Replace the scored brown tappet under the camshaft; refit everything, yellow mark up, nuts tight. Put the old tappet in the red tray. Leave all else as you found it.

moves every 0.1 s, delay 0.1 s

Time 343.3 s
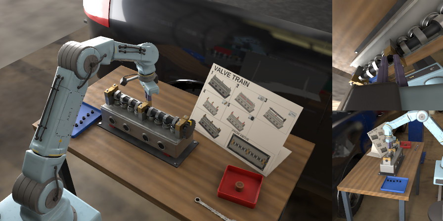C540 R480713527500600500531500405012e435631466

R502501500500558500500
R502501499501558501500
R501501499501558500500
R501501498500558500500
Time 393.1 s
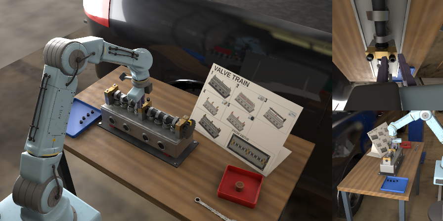C540 R474714518500600500480500402021e429625461

R495500500500445500500
R495500499500445500500
R496500498499446500500
R496500497499445500500
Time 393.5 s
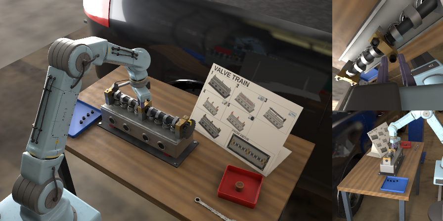C540 R473714518500600500551500414021e432624458

R497500496500445500500
R498500495500444500500
R499500495500445500500
R499500495500445500500
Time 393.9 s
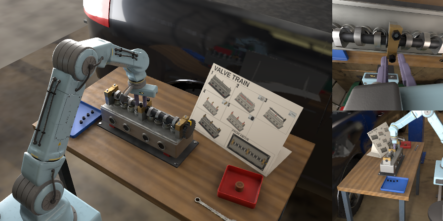C540 R471714516500600500600500490021e438623452

R501500495499445500500
R502500495499445500500
R503500496500446500500
R503499496500447500500
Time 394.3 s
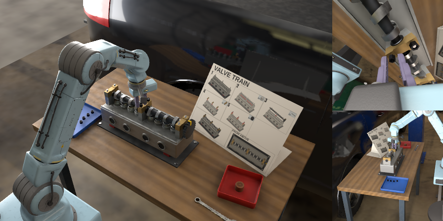C540 R472714514500600500581500559021e442623449

R504500497500448500500
R504501499500456500500
R503500502500472501500
R501500503500486501500
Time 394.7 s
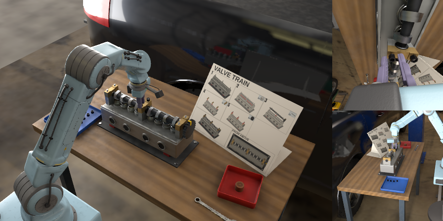C540 R473714513501600500524500597021e447624445

hold
hold
hold
R500500500500500499479
hold
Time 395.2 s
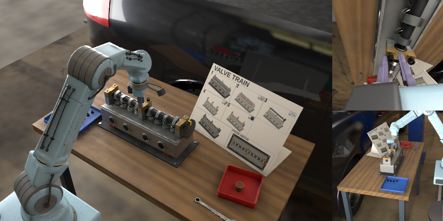C540 R474714514500600500517500599021e448625446

hold
hold
hold
hold
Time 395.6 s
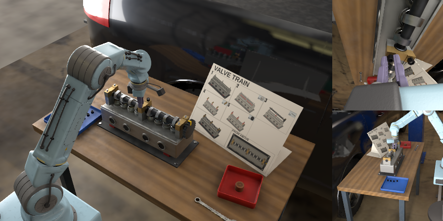C540 R473714514501600500517500599012e448625446

R500500500500513500500
R498500500500535500500
R498500501500549500500
R498500501500554500500
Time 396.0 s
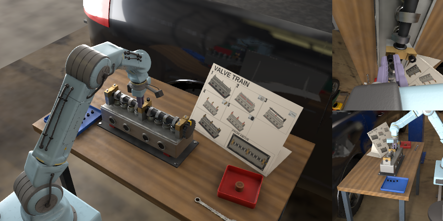C540 R473714514500600500540500592012e446624447

R498500502500554500500
R499500503500555500500
R499500503501556500500
R500500503501555500500
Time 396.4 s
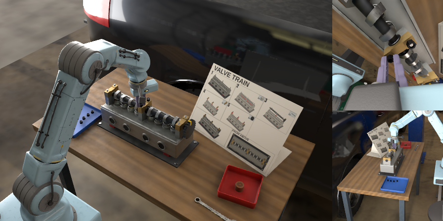C540 R472714515500600500594500533012e441623450

R501500503500554500500
R501500503500554500500
R502500503500556500500
R502500503500556500500
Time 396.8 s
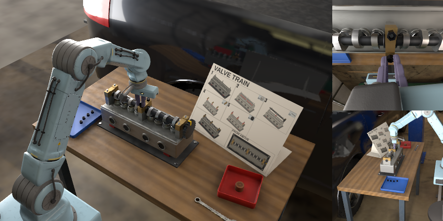C540 R472714516500600500588500452012e436624454

R503500502501557500500
R503500502501558500500
R504500501500558500500
R504500500500558500500
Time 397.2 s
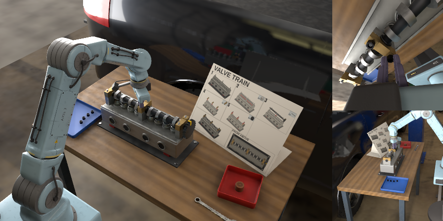C540 R473714517500600500522500402012e431624458

R503500500501558499500
R503500499501557500500
R503500499500558500500
R503500498500558500500
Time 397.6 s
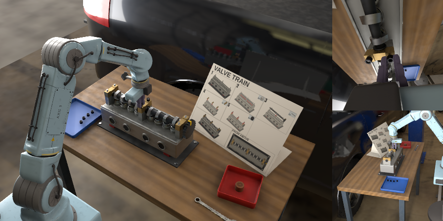C540 R475714516500600500431500427012e424626464

R502500498501558500500
R501500498501558499500e488503508
R500501498501558499500
R500501498501558500500
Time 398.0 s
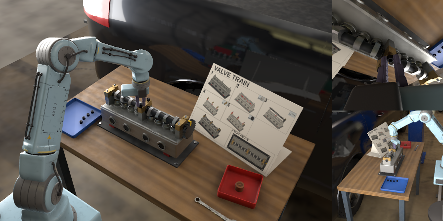C540 R475714515500600500400500506012e419628468

R499501498500554500500
R500500499500533499500
hold
hold
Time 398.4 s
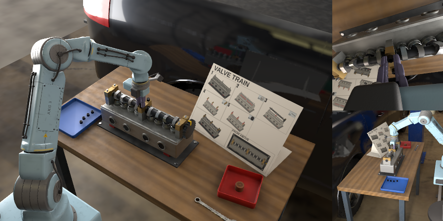C540 R475714514500600500423500564012e414630471

hold
R500500501500500500510
R500500501500500500509
hold
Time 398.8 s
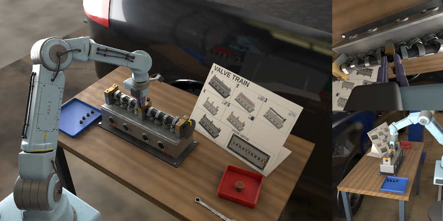C540 R475714514500600500424500564021e414630471

hold
R501501500500496500500
R503501499500491500500
R504501499500478500500
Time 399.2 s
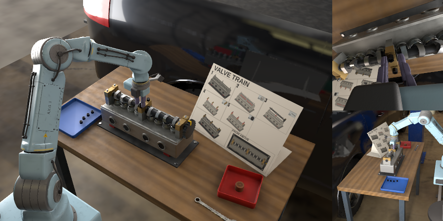C540 R476714514500600499419500559021e415630471

R503500501500460500500
R502500504500448500500
R501500505500445500500
R499500505500444500500
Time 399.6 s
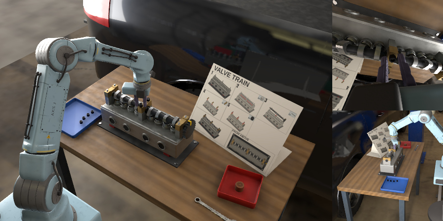C540 R477715516500600500400500494021e421627467

R498499505500444500500
R498500504499445500500
R497500503499445500500
R496500503500445500500
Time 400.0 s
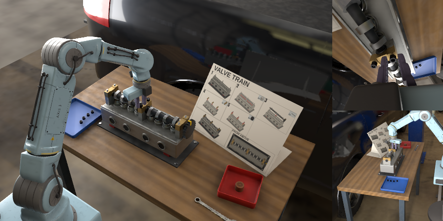C540 R476715517500600500430500428021e426626464

R496500502500445500500
R495500501499445500500
R495500500499445500500
R495500499500445500500
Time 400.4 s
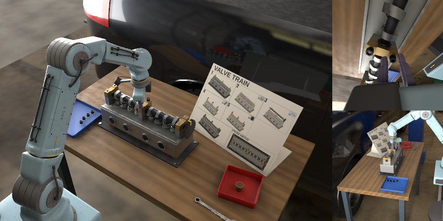C540 R473714518500600500517500401021e432625459

R495500498500444500500
R496500497499445500500
R497500496499446500500
R498500495500445500500
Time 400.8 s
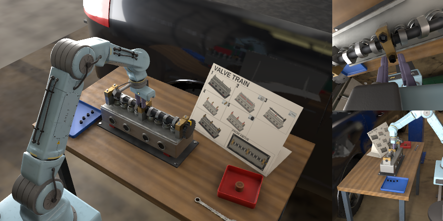C540 R472714517500600500578499438021e435624456

R498499495500444500500
R499500495500444500500
R500500495499445500500
R502500495499445500500
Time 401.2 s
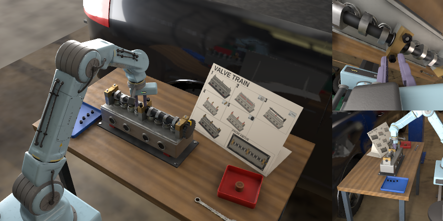C540 R471714514500600500596500528021e441623450

R503500496500446500500
R504500497500447501500
R504500497500448500500
R504500499500453500500
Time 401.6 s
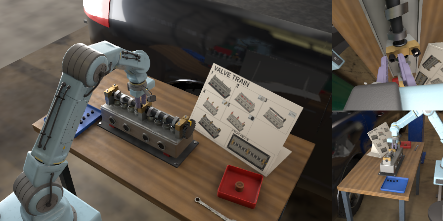C540 R473714513500600500547500588021e446624446

R503500501500468500500
R502500503500483500500
hold
hold
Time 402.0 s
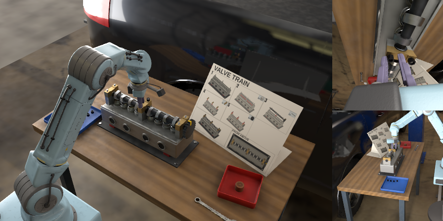C540 R474714514501600500517500599021e449625445

R500500500500500500479
hold
hold
hold
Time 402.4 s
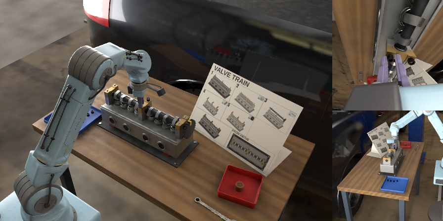C540 R474714514501600500516500599013e449625445

hold
hold
R499500500500502500500
R498500500500519500500
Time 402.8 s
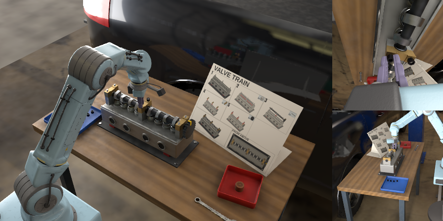C540 R474714514501600500517500599012e449625445

R497500501500540500500
R497500501500552500500
R497500502501555500500
R498500503501555500500
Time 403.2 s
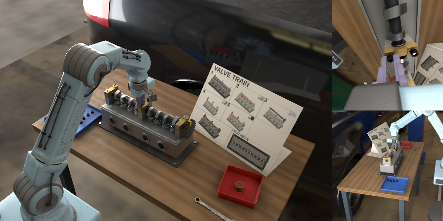C540 R473714514500600500570500572012e445624448

R499500503501555500500
R499500504500554500500
R500501504500555500500
R501501504501555500500
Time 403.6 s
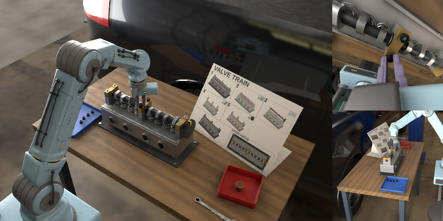C540 R472714515500600500599500486012e438623452

R502501504501555500500
R502501504500555500500
R503501503500556500500
R504501503500558500500
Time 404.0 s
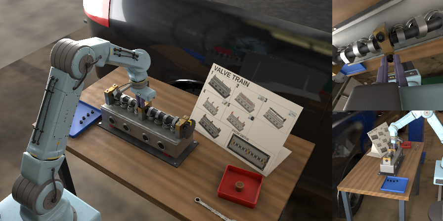C540 R473714516500600500564500424012e435624455

R504501502500558499500
R504501501500558499500
R504501500501557500500
R504501500501557500500
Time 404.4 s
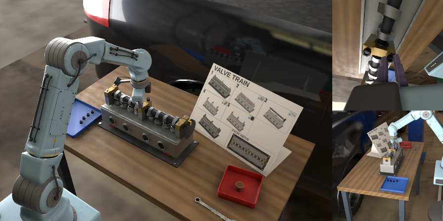C540 R474714517500600500482500402012e430625460

R504501499500558500500
R504501498500558500500
R503501498500557499500
R502501497500558499500
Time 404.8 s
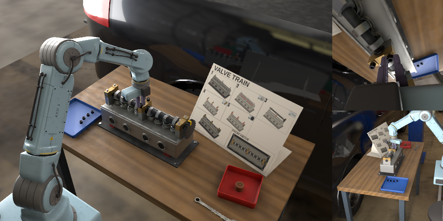C540 R475714516500600500413500450012e424626464

R502501497501557500500
R501501497501558500500
R500501497500558499500e485506510
R499501498500549499500
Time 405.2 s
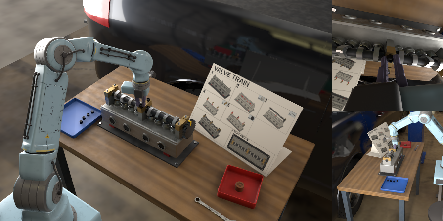C540 R475715515500600500406500534012e418628469

R500501499500526500500
R500501500500508500500
hold
hold
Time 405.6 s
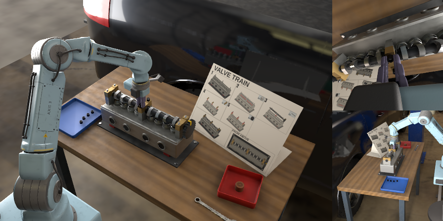C540 R475715514500600500423500564012e415630471

R500501500500499499510
R500501500500499499509
hold
hold
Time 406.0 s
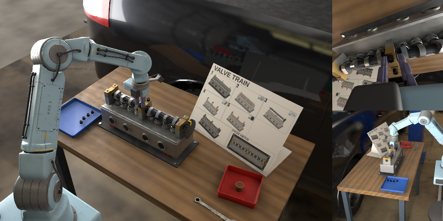C540 R475715514501600500423501564021e414630471

R501500500500498501500
R502500499500492501500
R504500500500481500500
R504500502500464500500
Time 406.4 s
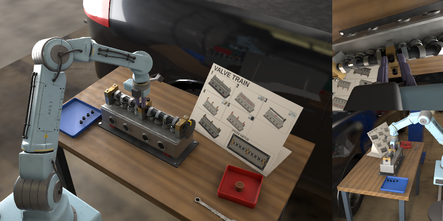C540 R476715514500600500415500552021e416629470

R502500504500451500500
R501500504500445500500
R500499505500444500500
R499500505500445500500
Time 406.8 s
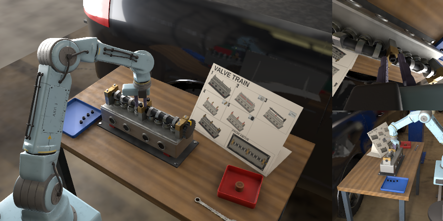C540 R476715516500600500403500476021e423627466

R498500504500445500500
R497500504499445500500
R496500503499445500500
R495500502500444500500
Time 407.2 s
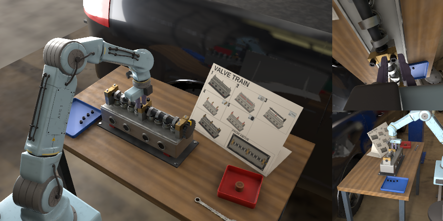C540 R475715518500600500453500412021e428626462

R495500500500445500500
R495500500500445500500
R495500500499446500500
R495499498499445500500
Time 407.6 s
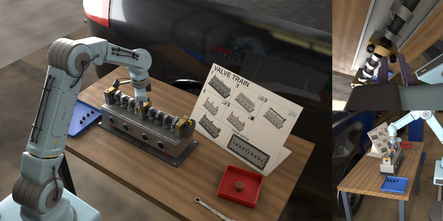C540 R473715518500600500524500403021e432625459

R496500497500445500500
R497500496500445500500
R497500496500445500500
R498500496500445500500
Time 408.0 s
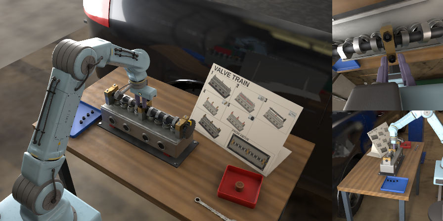C540 R472715517500600500588500452021e436624455

R499500495500444500500
R500500495499445500500
R501500495499445500500
R503500495500446500500
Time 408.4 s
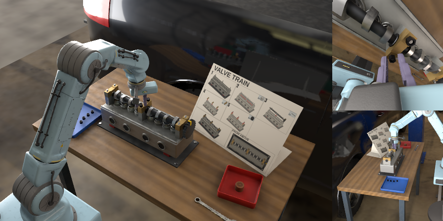C540 R471715514500600499590500543021e442624449

R504500496500447500500
R504500497500448500500
R503500498500451500500
R503500500500465500500
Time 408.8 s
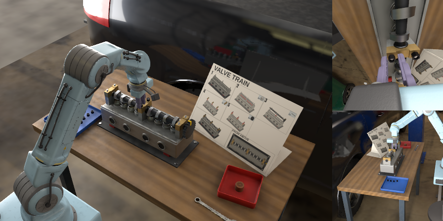C540 R473714513501600500534500594021e447624446

R502500503500480500500
hold
R500500501500498501500
hold
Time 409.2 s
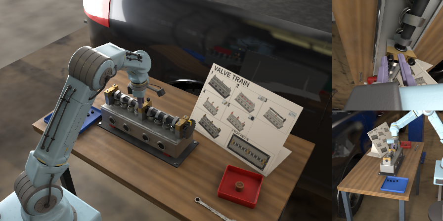C540 R474714514501600500517500599021e449625445

hold
hold
R500500500500501500479
hold
hold
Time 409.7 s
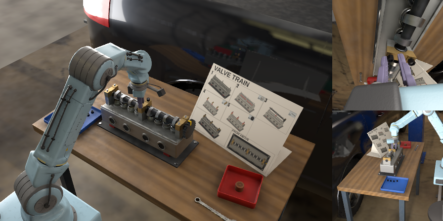C540 R474714514500600500517500599021e449625445

hold
hold
hold
R500500500500506500500
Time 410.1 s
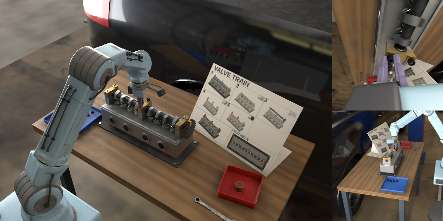C540 R474714514500600500517500599012e449625446

R499500500500527500500
R498500501500546500500
R498500502500553499500
R498500502500554499500
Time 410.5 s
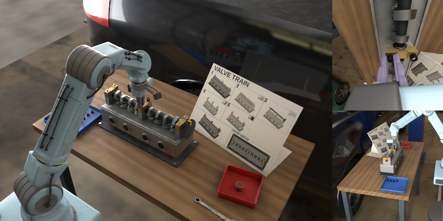C540 R473714514500600500560500580012e445624448

R499500503500553500500
R499500503500554500500
R500501503500553499500
R501501504500554499500
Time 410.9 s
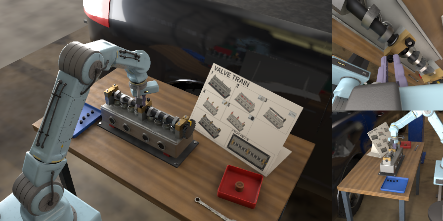C540 R472715515500600500598500521012e441624451

R501501504500555500500
R502501503501556500500
R503501503501556499500
R503501503500557499500
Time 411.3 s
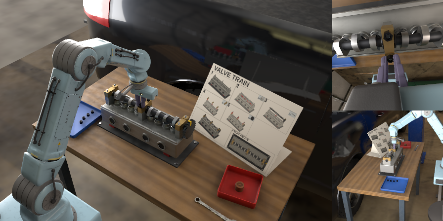C540 R472715516500600500582500442012e436624455

R504501502500556500500
R504501502500557500500
R504501501500556500500
R504501501500557500500
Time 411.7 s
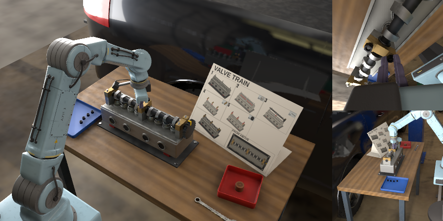C540 R474715517500600500510500400012e431625459

R504501500501557500500
R504501499501557500500
R503501499500557500500
R503501498500556499500
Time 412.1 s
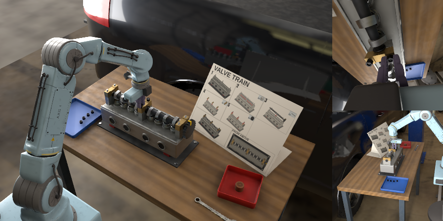C540 R475715516500600500424500435012e424626464

R502501498500557499500e488503508
R501501498501557499500
R501501498501556500500
R500501498500554500500
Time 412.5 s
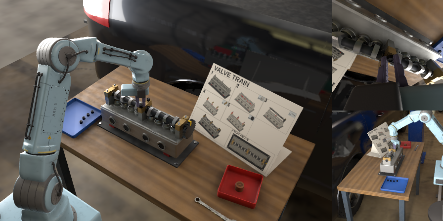C540 R475715515500600500401500516012e419628468

R500501499500537499500
R500501500500515499500
hold
R501501501500501500500
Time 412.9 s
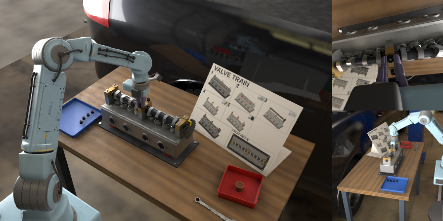C540 R475715514500600500417500556012e416629471

hold
R501501501500500500510
hold
hold
hold
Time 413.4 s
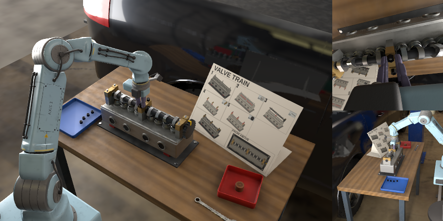C540 R475715515500600500417500556020e416629471

hold
R500495499
R500488499500499500500
R496481502500487500500
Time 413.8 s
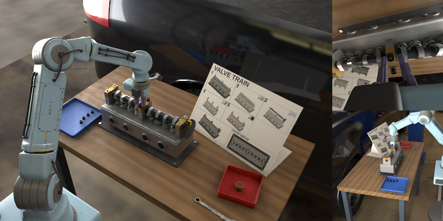C540 R475713514500600500417500556022e415629470

R490479506500471500500
R475488511500459500500
R460504516500454500500
R450515521500452500500
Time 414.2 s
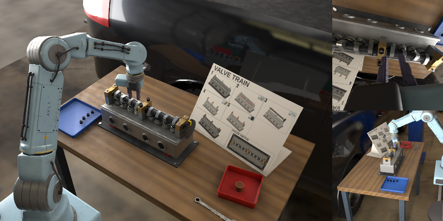C540 R465708519500600500400500503022e414624464

R447517521500453500500
R446517520500453500500
R445518519499452500500
R445519519499453500500
